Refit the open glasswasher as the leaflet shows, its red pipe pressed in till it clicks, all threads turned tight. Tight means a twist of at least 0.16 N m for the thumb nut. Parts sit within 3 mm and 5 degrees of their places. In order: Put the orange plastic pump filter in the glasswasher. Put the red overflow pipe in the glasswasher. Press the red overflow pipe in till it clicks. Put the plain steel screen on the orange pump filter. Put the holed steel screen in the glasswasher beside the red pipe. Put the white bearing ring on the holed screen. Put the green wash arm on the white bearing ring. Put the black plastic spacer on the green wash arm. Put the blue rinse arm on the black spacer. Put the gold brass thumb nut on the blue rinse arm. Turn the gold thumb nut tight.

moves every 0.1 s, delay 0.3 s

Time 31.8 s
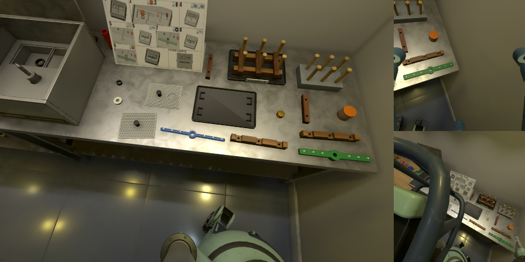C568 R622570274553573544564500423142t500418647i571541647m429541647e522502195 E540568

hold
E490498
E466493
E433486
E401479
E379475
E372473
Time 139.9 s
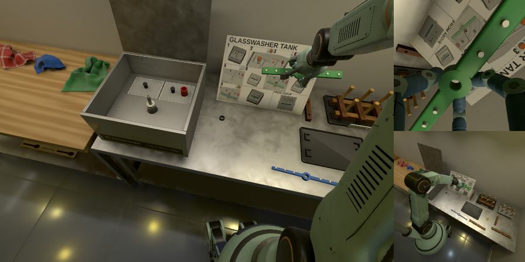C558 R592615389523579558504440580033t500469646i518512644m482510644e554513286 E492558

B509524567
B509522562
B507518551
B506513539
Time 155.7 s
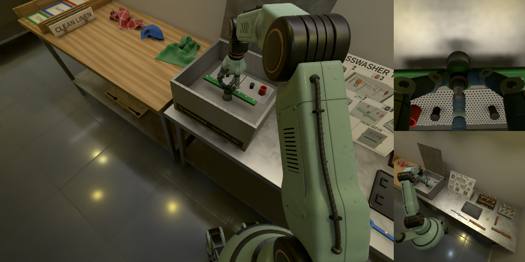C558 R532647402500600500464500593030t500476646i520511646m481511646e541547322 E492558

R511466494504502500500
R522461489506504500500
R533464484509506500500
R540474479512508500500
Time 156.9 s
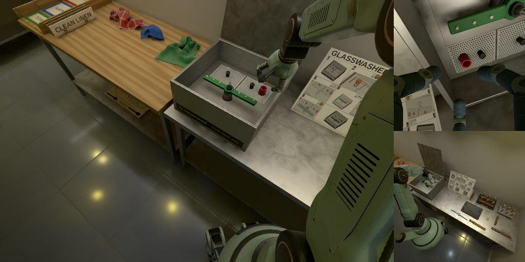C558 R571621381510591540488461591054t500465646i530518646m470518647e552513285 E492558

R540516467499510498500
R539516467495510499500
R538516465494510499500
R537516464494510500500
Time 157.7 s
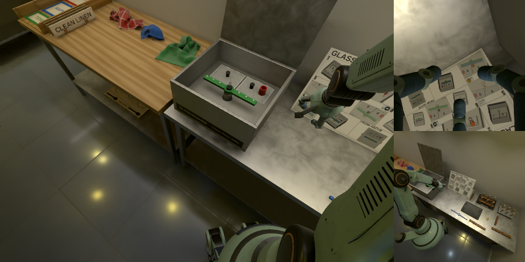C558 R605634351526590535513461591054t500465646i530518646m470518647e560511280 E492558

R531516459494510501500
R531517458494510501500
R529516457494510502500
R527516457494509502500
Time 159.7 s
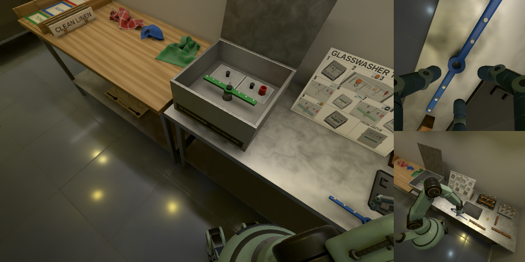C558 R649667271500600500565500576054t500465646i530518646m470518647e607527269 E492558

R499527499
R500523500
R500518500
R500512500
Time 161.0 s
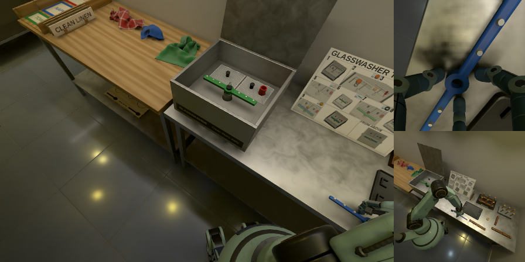C558 R648680271500600500565500576037t500474646i523513646m477513646e615536271 E492558

Rt500523488i473484483m527484483
Rt500522489i479485486m521486486
Rm519487488
Ri480485487
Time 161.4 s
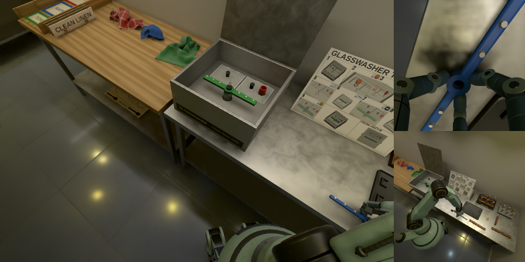C558 R648680271500600500565500576025t500477645i517511644m484511644e615536271 E492558

R500498501500500499500m519486488
R499488504501500498500i480484487
R496478510501500497500
R492472523500500493500
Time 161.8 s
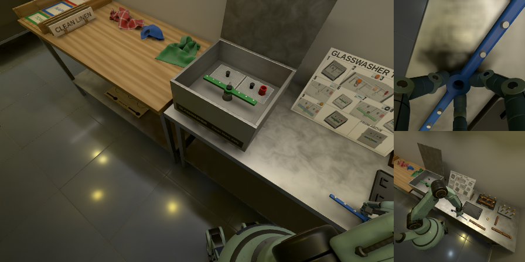C558 R648680271500600500565500576025t500477645i517511644m485510644e615536271 E492558

R487472536500500490500
R484474542501500490500i481483487m518486488
R483476543502500492500
R482476544502500493500
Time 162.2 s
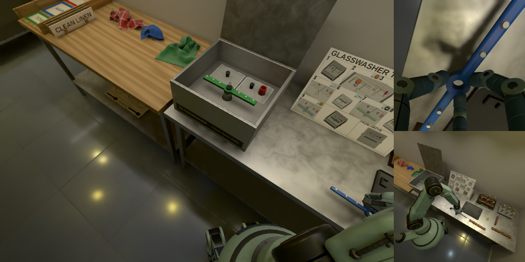C558 R645669281511599501565493576025t500477645i517511644m484510644e603527276 E492558

R482477543503500494500
R480477543504500495500i482482487
R479477543505500495500
R478477542506500496500t500523489m517485489
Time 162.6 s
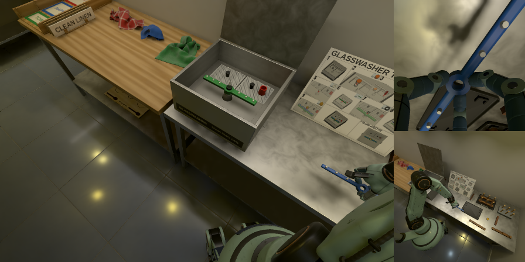C558 R638658300522597504563483576025t500477645i517511644m485510644e587519281 E492558

R476478541507499497500
R475478541508499497500
R474478540508499498500
R473478539509498499500
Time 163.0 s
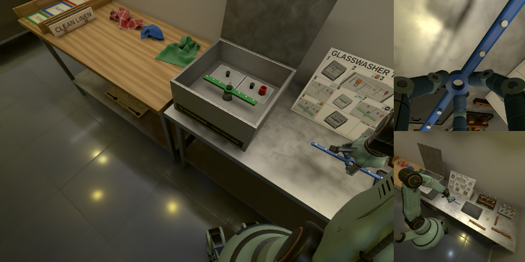C558 R628648319528595512561473575024t500477646i517510644m485509644e574515281 E492558

R472477539509498500500t500523488i482482487m515485489
R471477538509498500500
R470479536509498501500
R468479536510498501500
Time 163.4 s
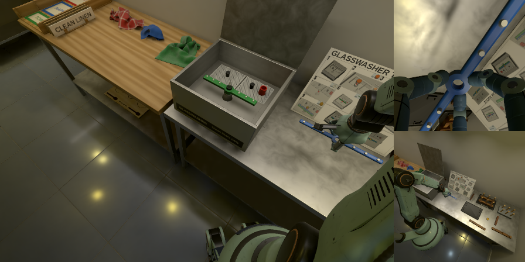C558 R617638337530592525558462572024t500477646i517510644m485509644e564511279 E492558

R468481536509498502500
R466485536508497503500i483482488m514486490
R464489537507497504500
R462493536506497505500
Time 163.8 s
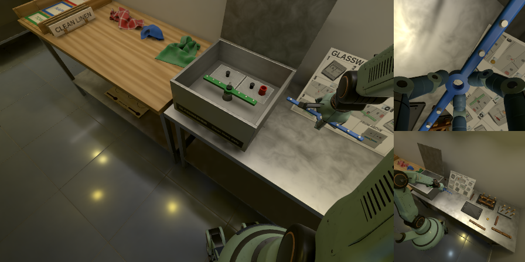C558 R603629353528588538557453568024t500476646i517510644m485509644e557509276 E492558

R460495536505497506500
R459496535501497507500
R458496534496497507500i484481488m513486491
R458496532492498507500
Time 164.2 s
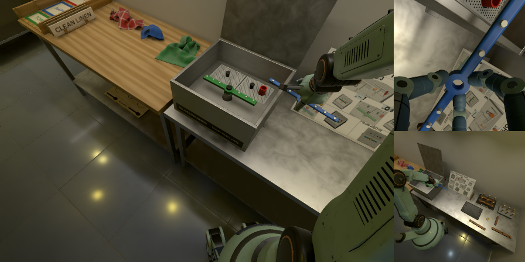C558 R587625369520586546558451566024t500476646i517510644m485509644e554510279 E492558

R457496531489498508500
R456496531487498508500
R455498530486498507500
R455499528486498505500
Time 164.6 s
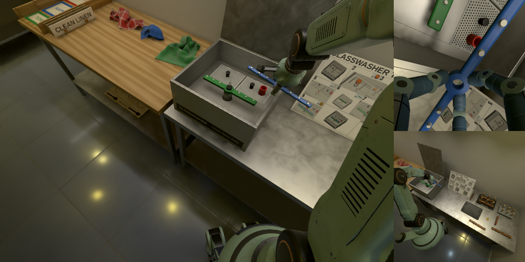C558 R568623383510593537560465572025t500476646i517510644m485509644e552515288 E492558

R455500527486498504500t500524487i485481488m512485491
R455504525487499503500
R458508522488499502500
R467510516490499501500
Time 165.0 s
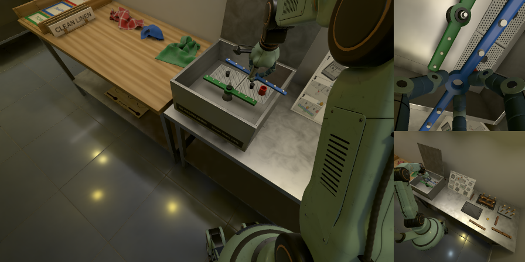C558 R548623395502599516560486579025t500476646i517509644m485509644e547526304 E492558

R479511510494500501500m511486492
R490507505
R497502501499500500500
R500500499500500500500
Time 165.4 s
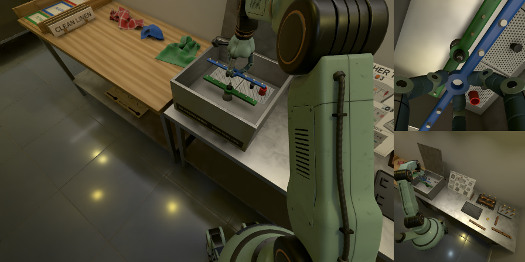C558 R533627401501600500560499580025t500476646i517509644m485509644e541540317 E492558

hold
hold
R503509502498499503500i486481489m510485493
R504519503497498506500
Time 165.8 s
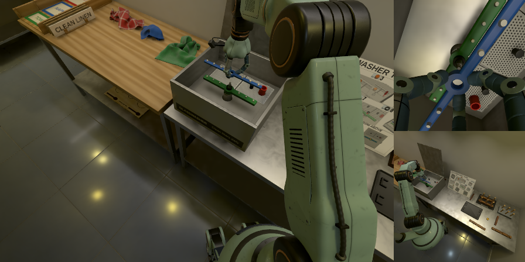C558 R532628401500600500560500580025t500476646i517509644m484509644e541541318 E492558

R504523503498498505500
R502522501
R500521500
R499520499i487480489m510486492
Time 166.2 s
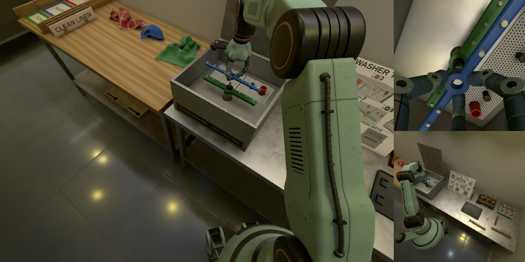C558 R533635402495600497558506581025t500476646i517509644m484508645e543545321 E492558

R500517500
R500514500
R500509501
R500503501t500526486m509486493
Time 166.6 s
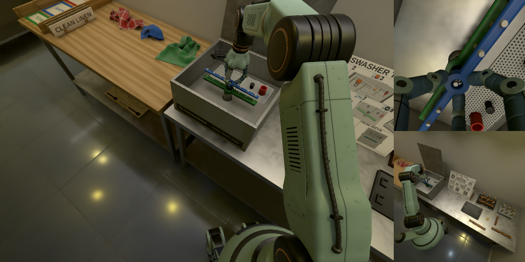C558 R533643402494600497558506581025t500475646i517508644m484508644e543548323 E492558

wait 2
R500500501t500514494i493492496m505494497
R500498501t500500501i499500500m501500500
Rt500498500i502501500m498501500
Rt500496500i504501500m497502500
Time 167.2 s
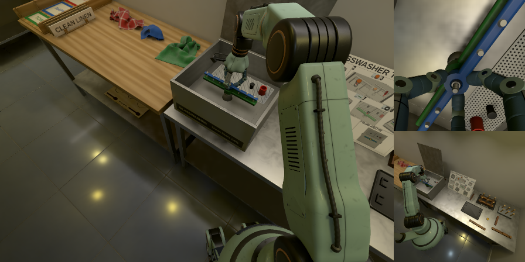C558 R533645402494600497558506581025t500475646i517508644m484507644e543549323 E492558

Rt500494499i509504500m491506500
Rt500493499i510506501m490507501
Rt500496500i507506502m492506502
Rt500500501i504504502
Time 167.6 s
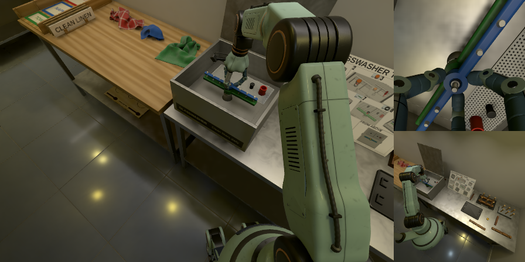C558 R533645402494600497558506581032t500471647i519510644m481509644e543549323 E492558

R501498499m498502501
R503488498501500499500
R508476497503499499500
R522470493507498499500
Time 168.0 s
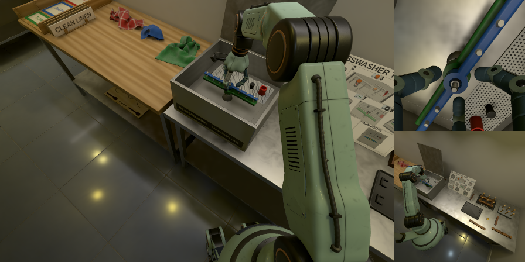C558 R533645402494600497558506581049t500466647i528516646m473515646e543549323 E492558

R537470488511497498500
R546474485514496496500
R549480483515495494500
R550485483515495492500
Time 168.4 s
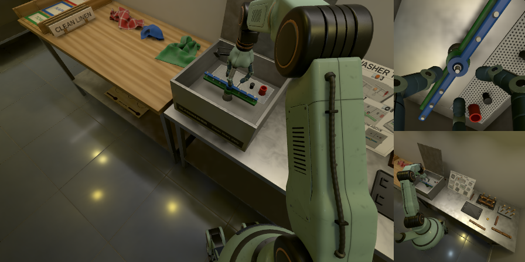C558 R541634400496600505556498583049t500467647i528516647m472516646e547536314 E492558

R551486484515496490500
R551486484514497490500
R550487484513497490500
R552489484512497489500
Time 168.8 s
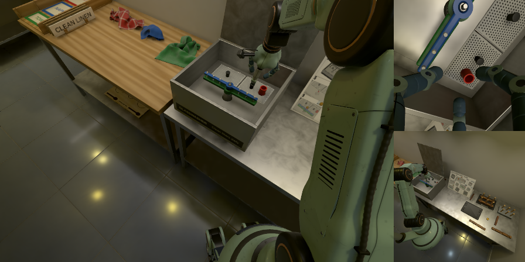C558 R562626394504596527549474584049t500467647i528516647m472516646e553521298 E492558

R552491484511497488500
R552492484509497487500
R552493485506498487500
R551493486502498488500
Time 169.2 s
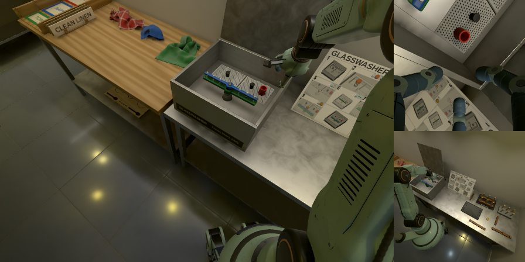C558 R585620388516587546539451578049t500467647i528516647m472516646e557514288 E492558

R549494486499498489500
R540495488498499492500
R529496492498500494500
R516497496
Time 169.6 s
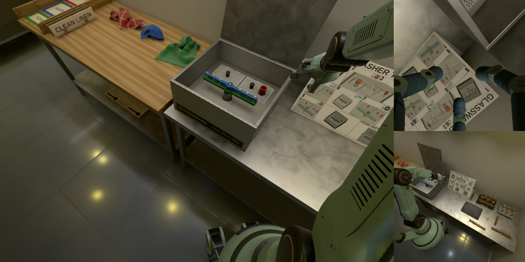C558 R608616381529580553525440576049t500467647i528516647m472516646e561513284 E492558

hold
hold
hold
B500498496
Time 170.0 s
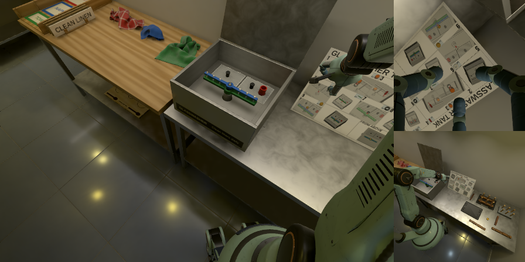C558 R618615378534578552521440577049t500467647i528516647m472516646e562513284 E492558

B500494486
B500489472
B500484459
B500479446
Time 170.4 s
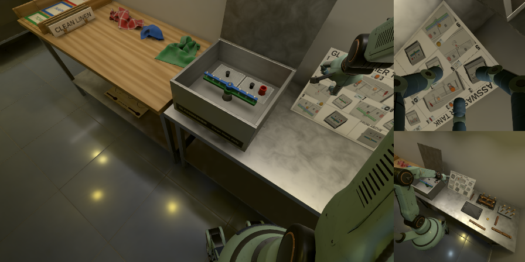C558 R618615378534578552521440577049t500467647i528516647m472516646e564513284 E492558

B500475437
B500472430
B500471428
B500472429
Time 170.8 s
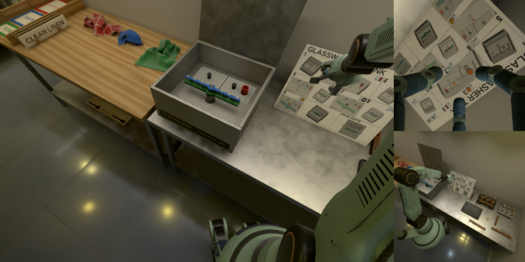C558 R618615378534578552521440577049t500467647i528516647m472516646e565513284 E492558

B500474433
B500476439
B500479448
B500484461
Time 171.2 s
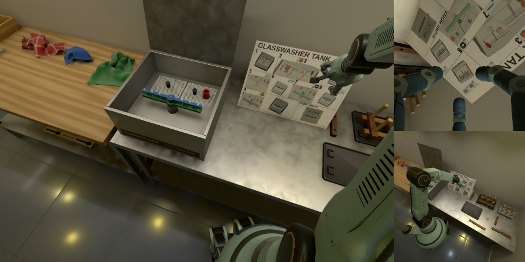C558 R618615378534579552521440577049t500467647i528516647m472516646e564513284 E492558

B500490475
B500496489
hold
hold
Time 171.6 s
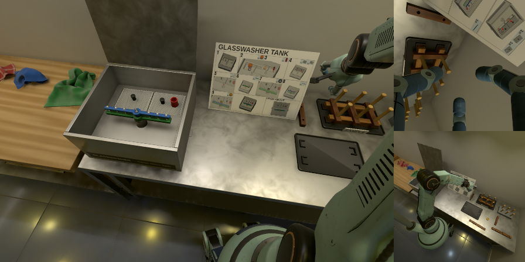C558 R618615378534579552521440577049t500467647i528516647m472516646e562513284 E492558

hold
hold
R510506494498500499500
R520513486495500498500
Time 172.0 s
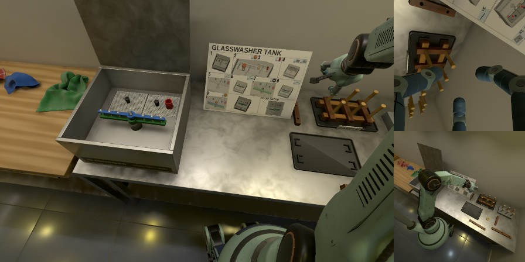C558 R618615378534578552521440577049t500467647i528516647m472516646e563513284 E492558

R529519480493499497500
R535522476492499496500
R538525474491499496500
R539525474491499496500
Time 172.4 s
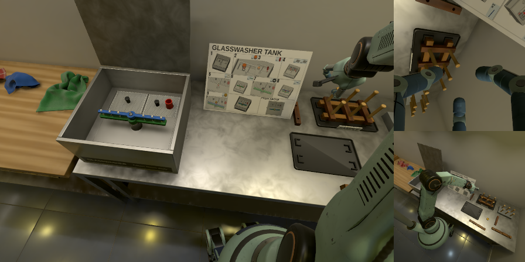C558 R624619374536580548519443580049t500467647i528516647m472516646e566515286 E492558

R539525473491499497500
R539524473490498498500
R539524474487498500500
R540524474485498503500
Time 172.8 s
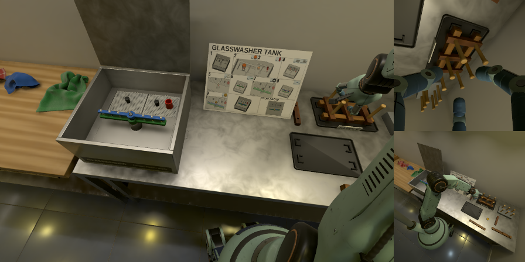C558 R640630363539584538515453587049t500467647i528516647m472516646e575519289 E492558

R540524474485497505500
R539524474486496507500
R539524474487496508500
R539525474488495510500
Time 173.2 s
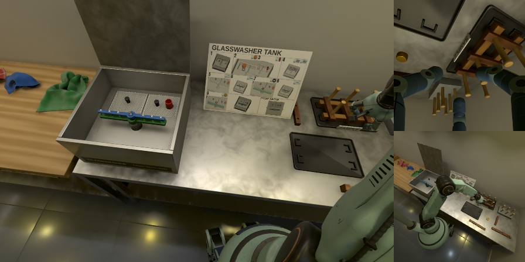C558 R658641351536590522512472595049t500467647i528516647m472516646e588527293 E492558

R540525474491494512500
R540525474494494513500
R538526475496495513500
R535526478497496512500
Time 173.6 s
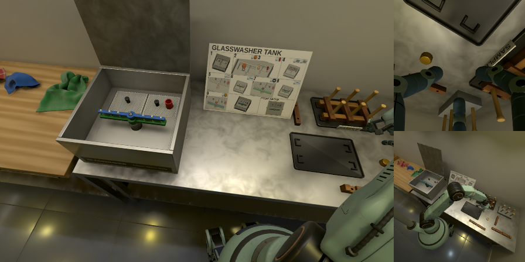C558 R674652339522597506507492599049t500467647i528516647m472516646e605541294 E492558

R527524483498497508500
R517520489498498504500
R507511496499499502500
hold
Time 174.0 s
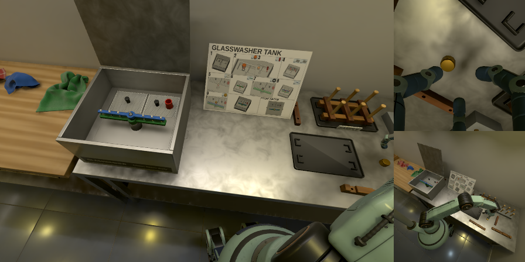C558 R689664328503600501501499600049t500467647i528516647m472516646e621560291 E492558

R500499500
hold
R500501500
R500508500
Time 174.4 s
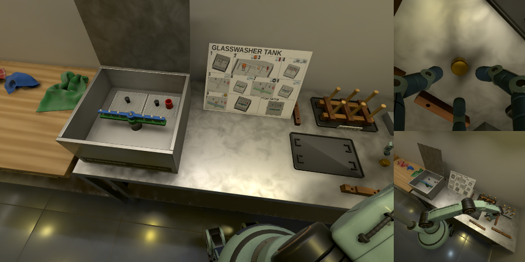C558 R692668326500600500500500600049t500467647i528516647m472516646e623565291 E492558

R499516499
R499520499
R500521500
R500519501
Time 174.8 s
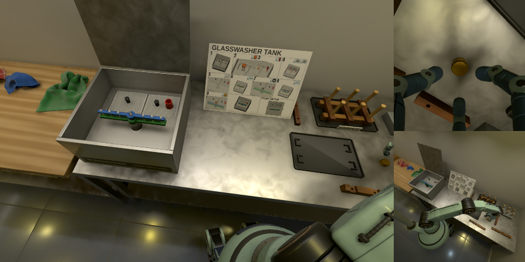C558 R692670326500600500500500600049t500467647i528516647m472516646e624566291 E492558

R500517500
R500509500
hold
hold
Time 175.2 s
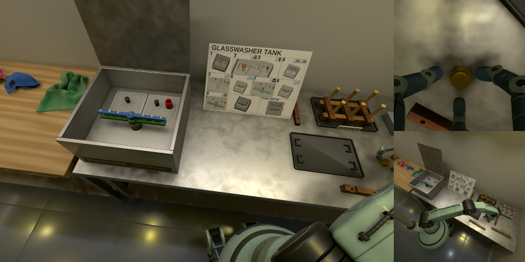C558 R692678326500600500500500600049t500467647i528516647m472516646e625571292 E492558

hold
hold
Rt500513499i490494500m510494500
hold
Rt500506500i495497500m505497500
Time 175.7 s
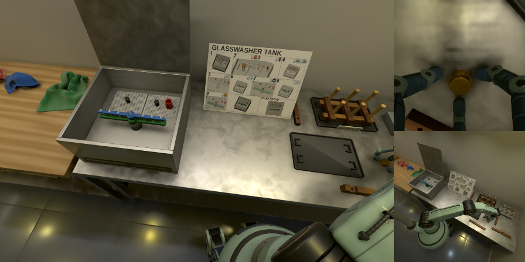C558 R692680326500600500500500600049t500467647i528516647m472516646e625572292 E492558

Rt500505498i492495497m507496497
Rt500511495i485491492m514492493
hold
R500500500t500512495i485492492m514492493
